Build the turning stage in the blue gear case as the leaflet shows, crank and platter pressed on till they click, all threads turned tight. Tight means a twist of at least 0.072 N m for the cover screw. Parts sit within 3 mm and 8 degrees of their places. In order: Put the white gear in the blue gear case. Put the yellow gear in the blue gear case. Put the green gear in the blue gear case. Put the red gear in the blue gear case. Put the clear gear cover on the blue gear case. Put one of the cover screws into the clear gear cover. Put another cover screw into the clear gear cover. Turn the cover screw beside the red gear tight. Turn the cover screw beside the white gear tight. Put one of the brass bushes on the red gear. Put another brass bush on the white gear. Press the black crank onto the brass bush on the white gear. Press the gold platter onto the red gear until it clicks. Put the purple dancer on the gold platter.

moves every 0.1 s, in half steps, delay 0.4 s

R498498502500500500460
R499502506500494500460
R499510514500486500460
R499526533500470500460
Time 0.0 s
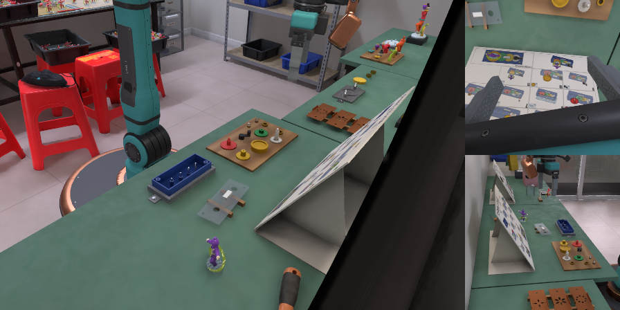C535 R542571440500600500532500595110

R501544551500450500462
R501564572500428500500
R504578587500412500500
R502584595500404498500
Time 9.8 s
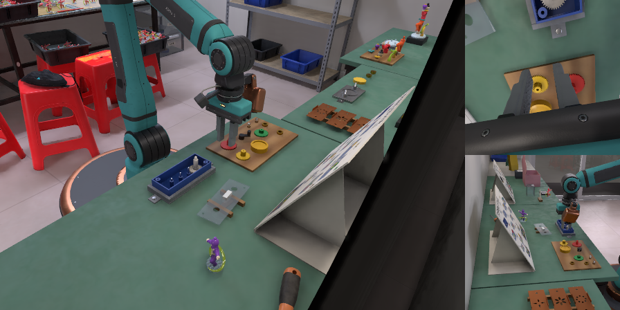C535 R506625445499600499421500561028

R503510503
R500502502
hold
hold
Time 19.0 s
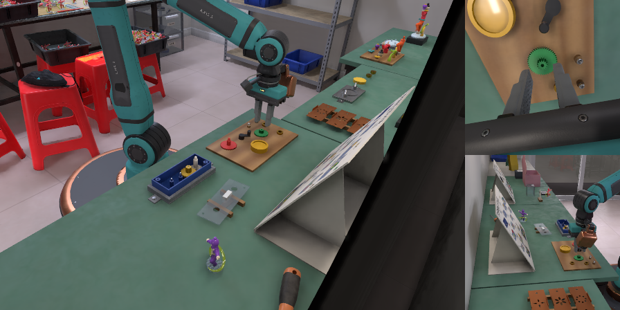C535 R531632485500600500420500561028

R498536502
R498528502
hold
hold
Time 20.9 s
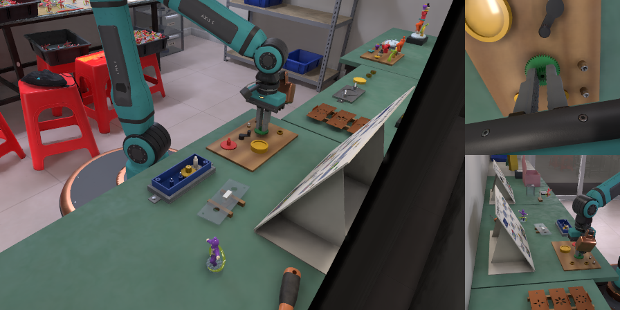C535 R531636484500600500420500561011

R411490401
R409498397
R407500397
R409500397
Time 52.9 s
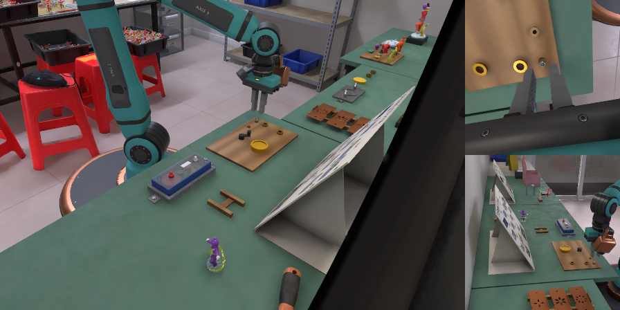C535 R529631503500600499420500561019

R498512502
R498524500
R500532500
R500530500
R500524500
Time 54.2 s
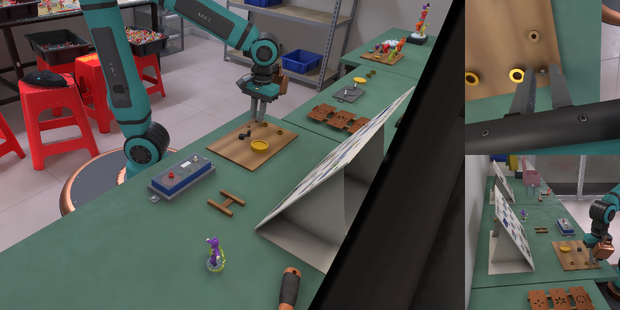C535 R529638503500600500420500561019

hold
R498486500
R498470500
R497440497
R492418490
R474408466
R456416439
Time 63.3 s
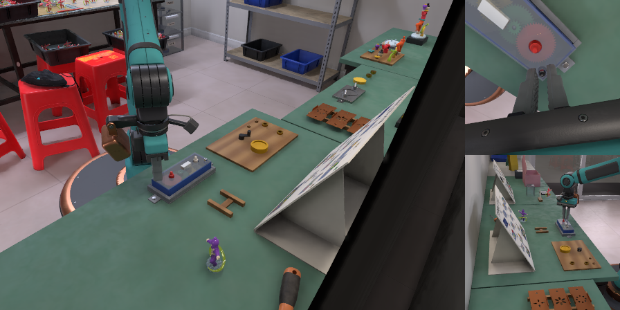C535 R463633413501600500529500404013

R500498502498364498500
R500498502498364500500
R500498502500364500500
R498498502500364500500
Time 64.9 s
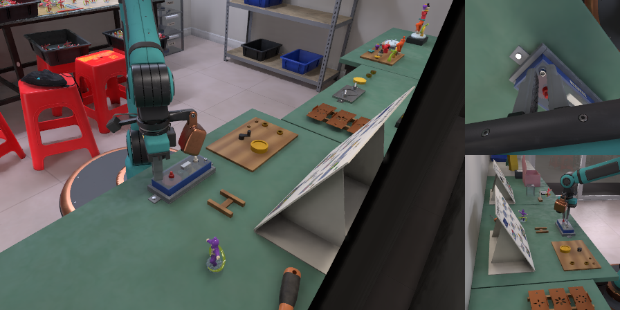C535 R463632413500600500457500590013

R498498502500458500487
R498498502500526500500
R500498502500582500500
R500498502500618500500
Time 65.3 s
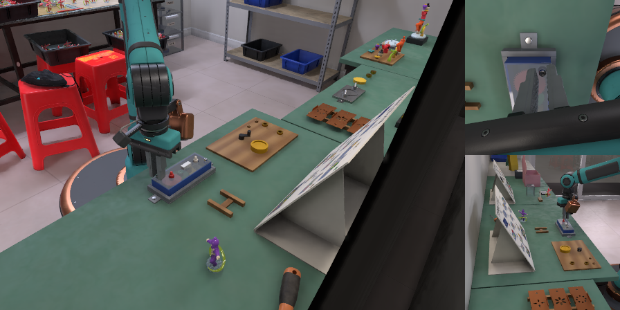C535 R463632413501600500406501533013

R500498502500634500500
R498498502500636500500
R498498502500636500500
R498498502500636500500
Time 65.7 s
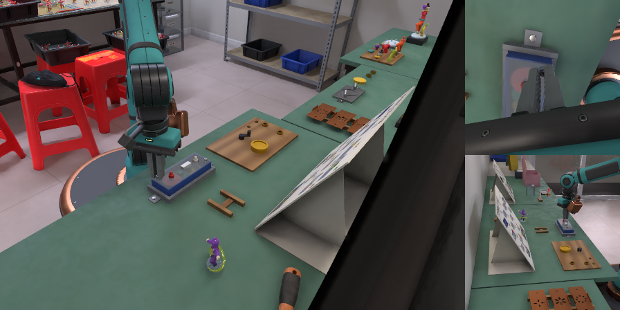C535 R463632413501600500405501532007

R500498502500636500500
R500498502500636500500
R500498502500636498500
R500498502500636498500
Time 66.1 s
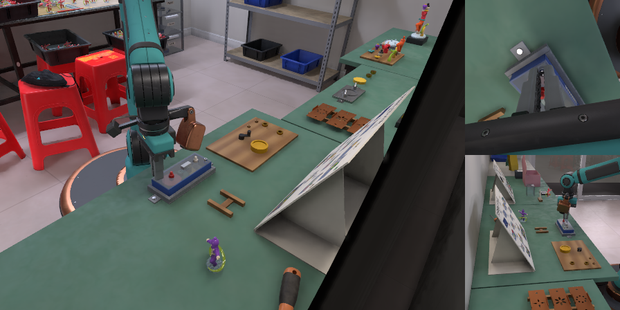C535 R463633413500600500455500589007

R498498502500636500500
R498498502500636500500
R498498502500636500500
R500498502500636500500
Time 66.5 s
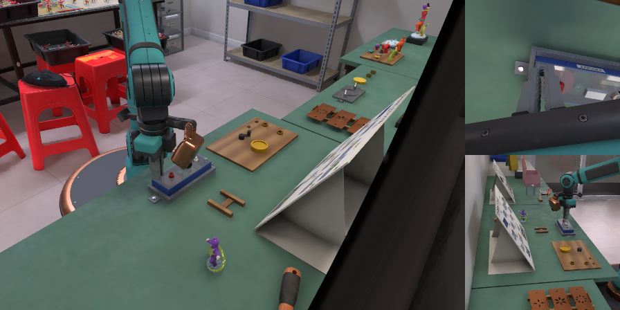C535 R463633413500600500523500597007

R500498502500636500500
R500498502500636500500
R500498502500638500500
R500498502500638500500
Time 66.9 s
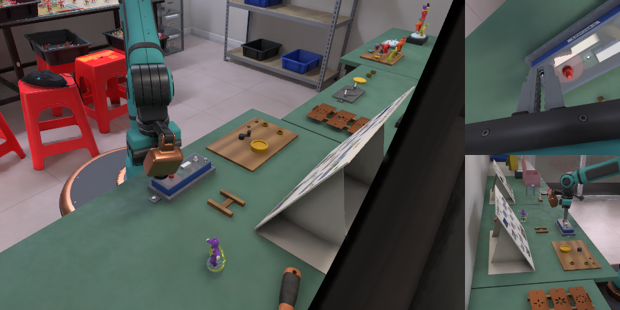C535 R463633413500600500586500551007

R500498502500636500500
R500498502500636500500
R498498502500636500500
R498498502500636500500
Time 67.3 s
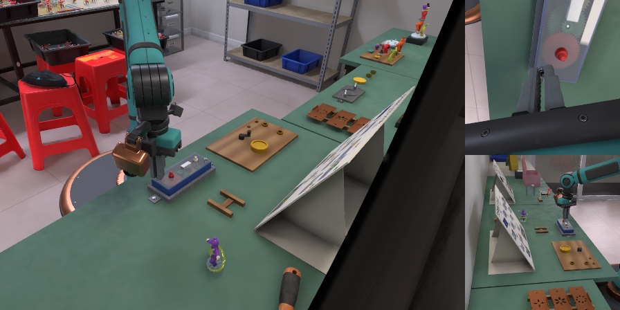C535 R463633413500600500594500465007

R498498502500636500500
R500498502500636500500
R500498502500636500500
R500498502500636500500
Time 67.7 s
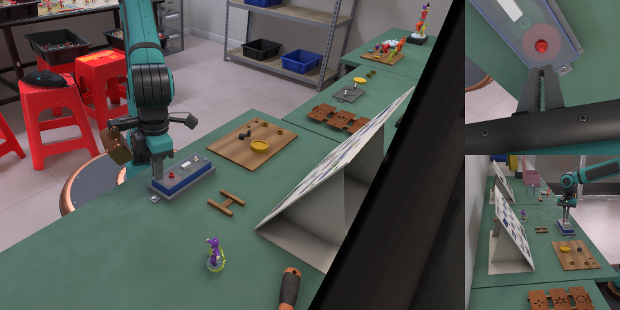C535 R463633413500600500540500408007

R498498500500630498500
R498498500500592498500
R498498500500550500500
R500498502
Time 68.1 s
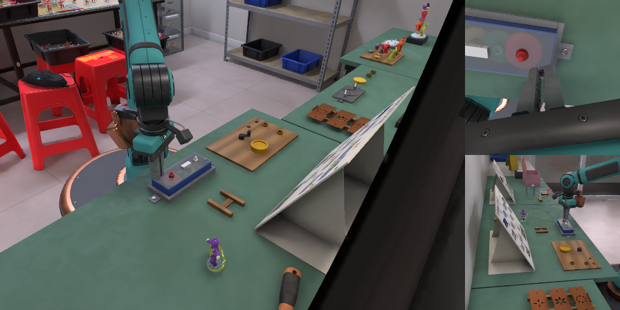C535 R463633413500600500472500404007

hold
hold
hold
R500498502500456500510
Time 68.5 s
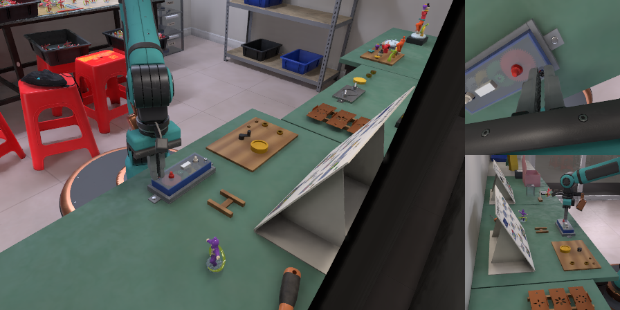C535 R463633413500600500417500444007

R498498502500410500506
R498498502500376500500
R498498502498366500500
R500498502498364500500
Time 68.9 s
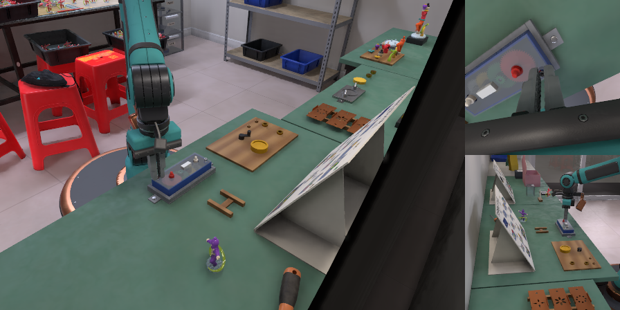C535 R463633413500600500416500445007

R500498502498364500500
R500498502500364500500
R500498502500364500500
R498496502500364500500
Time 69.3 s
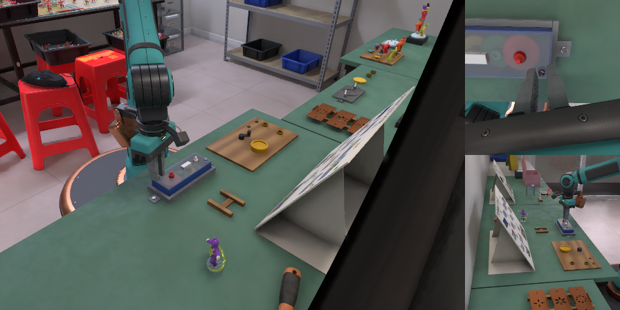C535 R463633413500600500470500405013

R498496502498364500500
R498498502498364500500
R500498502498364500500
R500498502498364500500
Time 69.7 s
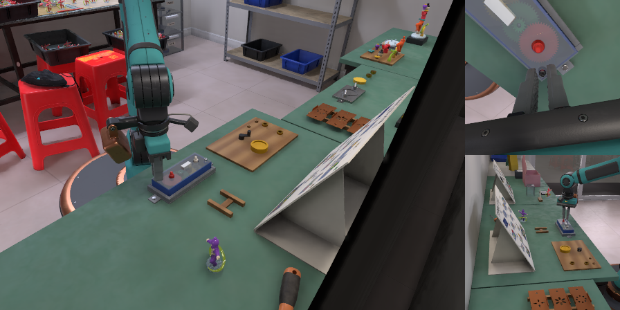C535 R463633413500600500538500408013

R500498502500364500500
R498498502500364500500
R498498502500364500500
R498498502498364500500
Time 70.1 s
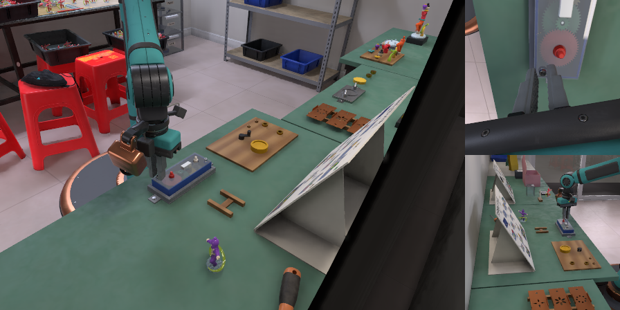C535 R463633413500600500596500472013

R500498502498364500500
R500498502500364500500
R500498502500364500500
R498498502500364500500
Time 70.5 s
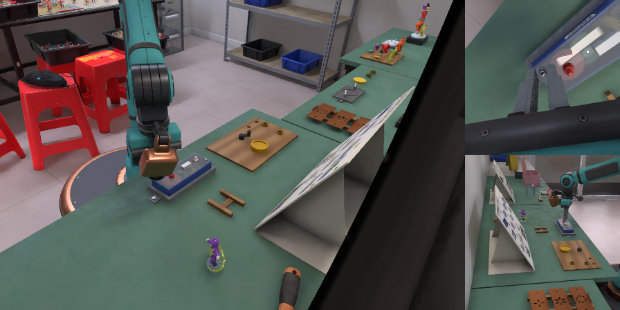C535 R463633413500600500587500550013

R498498502500364500500
R498498502500364500500
R500498500500364500500
R500498500500364500500
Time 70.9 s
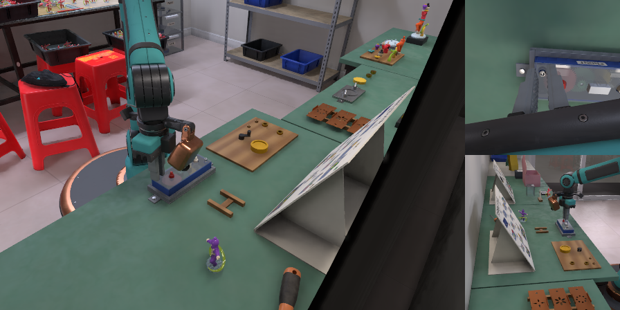C535 R463633413500600500525500597013

R500498502500364500500
R500498502500362500500
R498496502500370500500
R498498502500408500500
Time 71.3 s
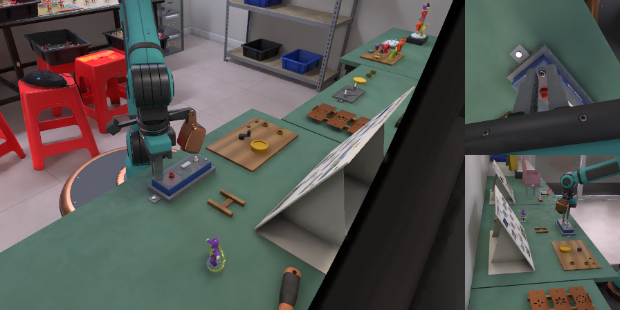C535 R463633413500600500457500590013

R498498502500458500487
R500498502500528500500
R500498502500584500500
R500498502500618500500
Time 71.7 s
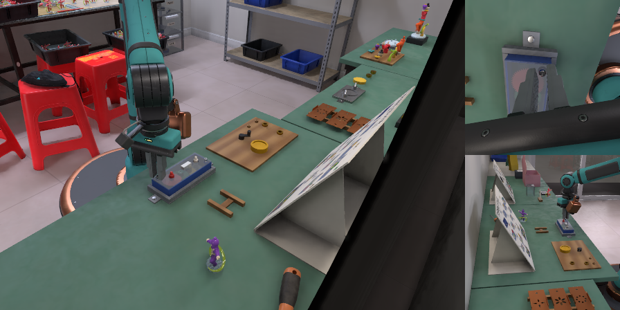C535 R463633413501600500403501525013

R500498502500632500500
R500498502500636500500
R498498502500636500500
R498498502500636500500
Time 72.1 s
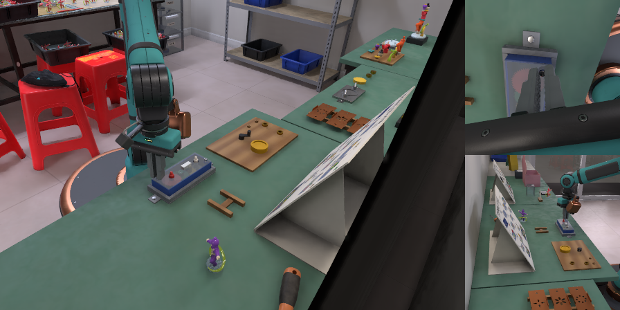C535 R463633413500600500409501540008

R498498502500636498500
R500498502500636498500
R500498502500636500500
R500498502500636500500
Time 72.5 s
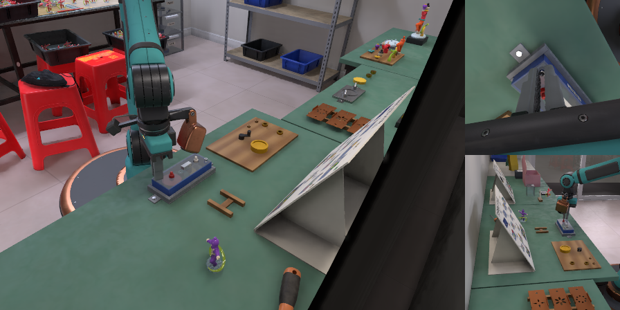C535 R463633413500600500455500589008

R500498502500636500500
R500498502500636500500
R500498502500636500500
R498498502500636500500
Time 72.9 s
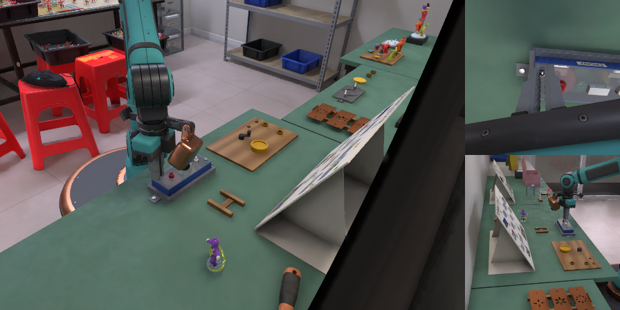C535 R463633413500600500542500591008

R498498502500636500500
R498498502500636500500
R500498502500636500500
R500498502500636500500
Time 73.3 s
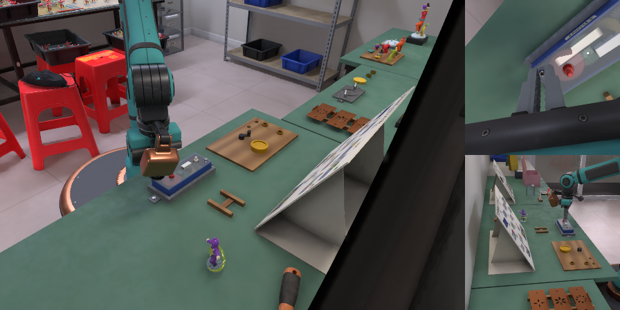C535 R463633413500600500590500543008

R500498502500636500500
R500498502500638500500
R500498502500638500500
R500498502500636500500
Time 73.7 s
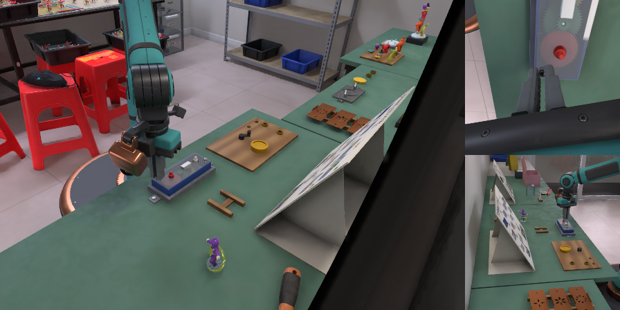C535 R463633413500600500594500465008

R500498502500636500500
R498498502500636500500
R498498500500636500500
R498498500500636500500
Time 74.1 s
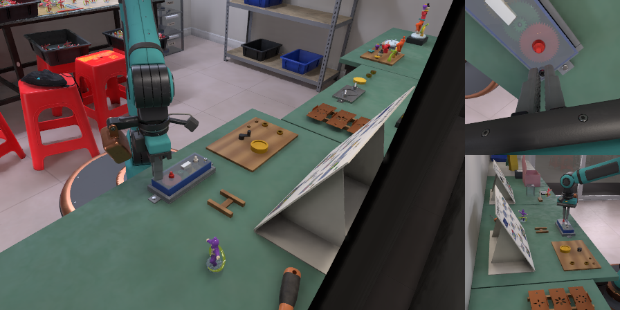C535 R463633413500600500530500405008

R498498502500628500500
R500498502498592500500
R500498502498550500500
hold
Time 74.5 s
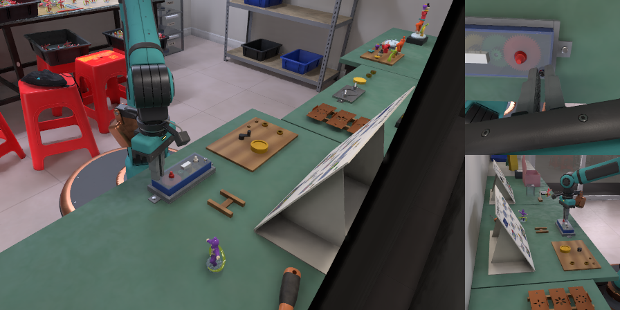C535 R463633413500600500453500412008

hold
hold
hold
R498498502500456500510
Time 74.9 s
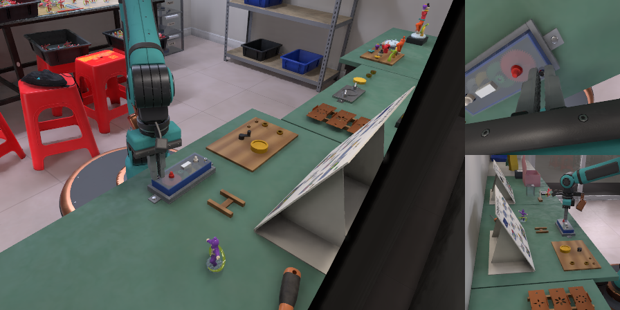C535 R463633413500600500417500445008

R498498502500412500505
R498498502500376500500
R500498502500366500500
R500498502500364500500
R500498502500364500500
